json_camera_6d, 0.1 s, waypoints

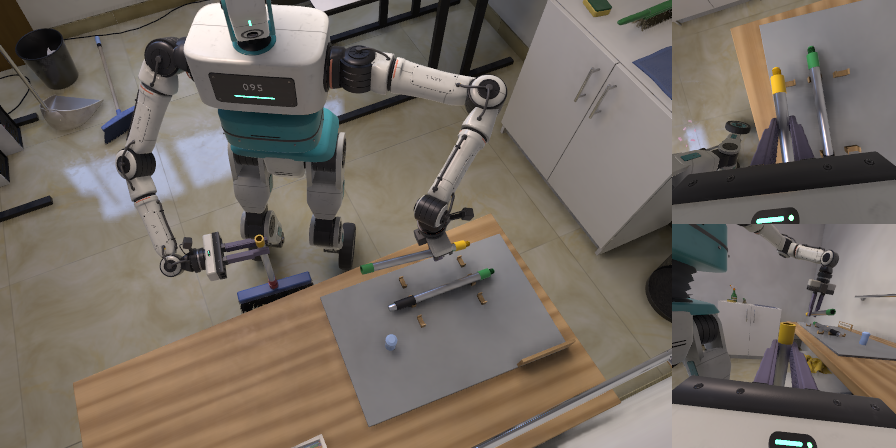R -204 62 1423, 97 -21 9, 23 84 -49, 21. L 269 76 1354, 22 41 89, 31 83 -46, 20. Base. Camera 1309, -3 -50 -87
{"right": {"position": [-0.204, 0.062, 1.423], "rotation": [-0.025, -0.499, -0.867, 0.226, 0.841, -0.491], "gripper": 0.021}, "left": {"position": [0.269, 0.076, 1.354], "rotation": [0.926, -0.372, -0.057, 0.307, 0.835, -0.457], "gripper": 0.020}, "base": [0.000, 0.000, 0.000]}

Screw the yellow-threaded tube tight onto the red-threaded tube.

{"right": {"position": [-0.204, 0.061, 1.423], "rotation": [-0.025, -0.499, -0.866, 0.226, 0.841, -0.491], "gripper": 0.000}, "left": {"position": [0.173, 0.057, 1.337], "rotation": [0.973, -0.176, 0.147, 0.222, 0.879, -0.422], "gripper": 0.000}, "base": [0.000, 0.000, 0.000]}
